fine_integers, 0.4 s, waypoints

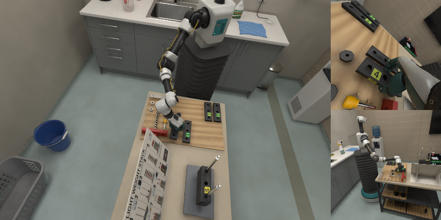R 466 -453 51, 7 -5 -100, 58 81 0, 43, tips 15 18 124, 24 76 126, 7 77 125, -10 41 57, -22 41 52. Base. Camera 967 -811 1048, -53 28 -80, 38 92 7
46575,-45349,5053,9353,29132,-455,4330,1541,1808,12447,2424,7623,12554,691,7653,12550,-966,4093,5740,-2157,4074,5236,0,0,0

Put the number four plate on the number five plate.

46602,-45234,10723,9344,29128,-435,2867,1737,4820,11627,2248,5941,12216,548,5964,12098,-1061,4233,5605,-2148,4139,5097,3,6,5
